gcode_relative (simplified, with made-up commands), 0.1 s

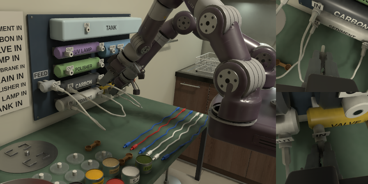R 675 -96 969, 65 -17 -75, -4 -98 19, 11. L 579 103 1085, 63 15 -76, 24 -97 1, 11. Base. Camera -69 917 1398, 49 -81 -32, -85 -53 6

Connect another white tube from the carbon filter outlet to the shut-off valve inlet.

T1 G91 G1 X-0.3 Y0.3 Z-0.1 A0.1 B0.3 C-0.1 S0.0
T2 G91 G1 X-0.4 Y0.0 Z0.2 A0.0 B0.0 C0.0 S0.0
M100 (base) 0.3 0.0 0.0
